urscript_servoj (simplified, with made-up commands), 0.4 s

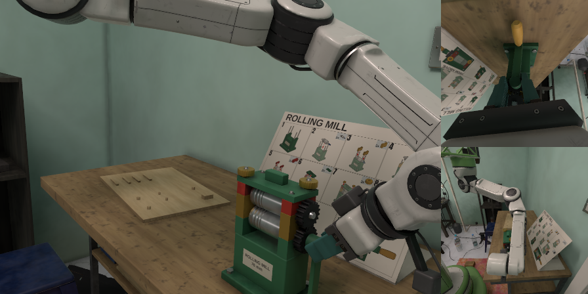R joints 70 86 122 70 -94 -105 165, 329 -425 129, 58 44 -69, -75 62 -23, 31. Torso joints 498. Base. Camera -203 -350 393, 96 17 -23, 18 -98 4
servoj([1.2136, 1.4953, 2.1229, 1.2155, -1.6456, -1.8409, 2.8883])
rq_move(171)
set_torso([0.498])
set_base([0.000, 0.000, 0.0000])

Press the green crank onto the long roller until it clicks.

servoj([1.2765, 1.5132, 2.0998, 1.1179, -1.6737, -1.8509, 2.9404])
set_torso([0.500])
set_base([0.000, 0.000, 0.0002])
